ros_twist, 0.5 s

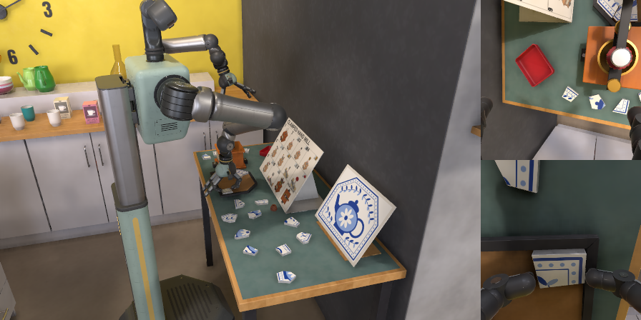R 306 33 22, -1 5 -100, -100 7 2, 43, tips 0 -31 129, 23 102 130, 0 29 131, -23 100 131. L 493 358 325, 28 -21 -94, -93 16 -32, 126, tips 0 76 145, 23 -103 129, 0 -74 147, -23 -103 129. Base. Camera -192 -1390 903, 33 83 -44, 92 -38 -3

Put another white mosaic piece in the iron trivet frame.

right_twist: {linear: {x: 0.006, y: -0.063, z: 0.040}, angular: {x: -0.02, y: -0.01, z: 0.02}}
right_gripper: {position: 0.042}
right_thumb: {thumb_x: 0.000, thumb_y: 0.002, thumb_z: 0.001}
right_index: {index_x: 0.000, index_y: 0.002, index_z: -0.002}
right_middle: {middle_x: 0.000, middle_y: 0.000, middle_z: 0.000}
right_ring: {ring_x: 0.000, ring_y: 0.000, ring_z: 0.000}
left_twist: {linear: {x: 0.000, y: 0.000, z: 0.000}, angular: {x: 0.00, y: 0.00, z: 0.00}}
left_gripper: {position: 0.126}
left_thumb: {thumb_x: 0.000, thumb_y: 0.000, thumb_z: 0.000}
left_index: {index_x: 0.000, index_y: 0.000, index_z: 0.000}
left_middle: {middle_x: 0.000, middle_y: 0.000, middle_z: 0.000}
left_ring: {ring_x: 0.000, ring_y: 0.000, ring_z: 0.000}
cmd_vel: {linear: {x: 0.000, y: 0.000}, angular: {z: 0.000}}
